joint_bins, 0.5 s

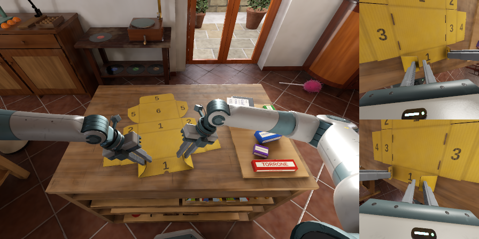R joints 54 42 -74 122 71 -71 72, 468 -77 70, -2 43 -90, 2 -90 -43, 25. L joints 84 42 -114 124 71 -44 87, 463 80 70, 1 -43 -90, 2 -90 43, 25. Torso joints 764. Base. Head -9 49. Camera 133 -12 686, 65 -10 -75, -15 -99 0

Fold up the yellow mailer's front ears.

118 120 124 116 117 138 123 51 112 119 129 116 113 133 132 49 128 128 128 128 128 128
